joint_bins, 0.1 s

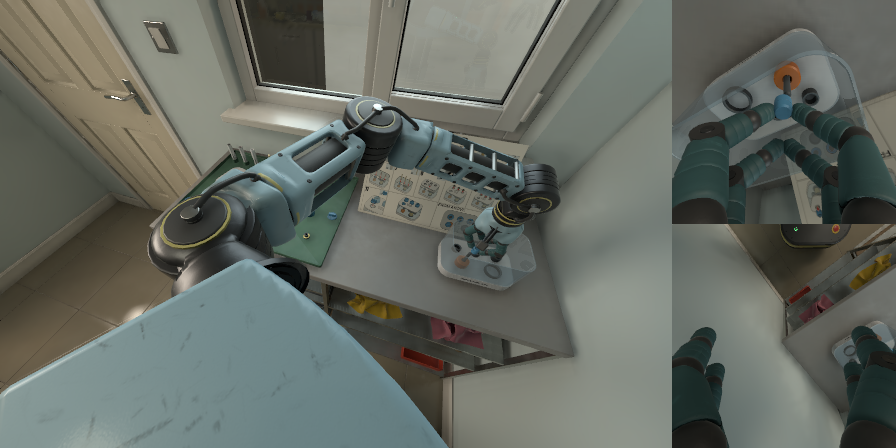R joints -40 134 58 107 -57 88 140, 432 -199 347, 0 0 -100, 0 100 0, 112, tips 19 -66 131, 19 66 131, -19 66 131, -19 -66 131. L joints 92 21 -106 73 -95 70 151, 589 97 127, 20 3 -98, -11 99 0, 11, tips 19 13 131, 19 -14 131, -19 -6 130, -19 6 130. Torso joints 764. Base. Head 54 52. Camera 99 60 617, 36 50 -79, 81 -59 0

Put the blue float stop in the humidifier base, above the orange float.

128 128 128 128 128 128 128 255 128 128 128 128 128 128 128 128 128 128 128 128 128 128 128 128 128 128 128 0 128 128 128 128 128 128 128 128 128 128 128 128 128 128 128 128 128 128
